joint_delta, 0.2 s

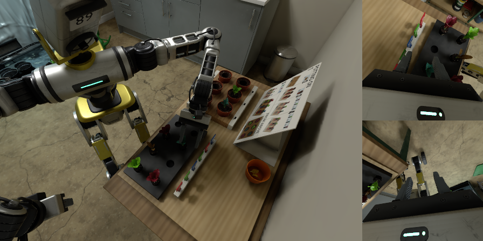R joints 119 42 -123 95 -55 90 46, 403 -220 174, -34 2 -94, -6 -100 0, 54. L joints 94 90 -101 133 -89 45 -9, 380 239 137, 42 -49 -77, -76 -65 0, 54. Torso joints 334. Base. Camera 669 50 748, -52 28 -81, 48 88 0

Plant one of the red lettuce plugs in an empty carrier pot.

R500500500500500500499500 L499397477531360479693500 B500500500
